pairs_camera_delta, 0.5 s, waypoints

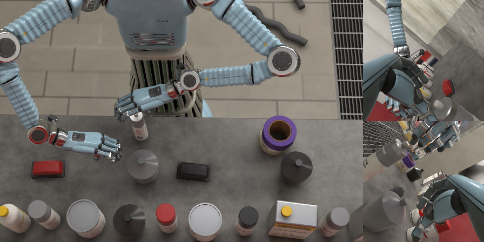R -257 117 1827, 21 66 72, 98 -14 -16, 46, tips 16 58 127, 25 120 127, 7 121 128, -11 121 122, -28 123 106. L -157 -31 1825, -19 56 81, 96 -6 27, 78, tips 16 -42 127, 25 -136 127, 7 -137 127, -11 -137 122, -27 -140 106. Camera 1937, -3 -37 -93

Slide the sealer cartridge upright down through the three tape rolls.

R: position x=+0 y=+0 z=+0 grip=+1 thumb thumb_x=+0 thumb_y=+0 thumb_z=+1 index index_x=+0 index_y=+0 index_z=+0 middle middle_x=+0 middle_y=+0 middle_z=+0 ring ring_x=+0 ring_y=+0 ring_z=+0 little little_x=+0 little_y=+0 little_z=+0 | L: position x=+0 y=+4 z=+14 rotation rx=+0.0 ry=+0.0 rz=+0.2 grip=-1 thumb thumb_x=+0 thumb_y=+0 thumb_z=+0 index index_x=+0 index_y=+0 index_z=+0 middle middle_x=+0 middle_y=+0 middle_z=+0 ring ring_x=+0 ring_y=+0 ring_z=+0 little little_x=+0 little_y=+0 little_z=+0
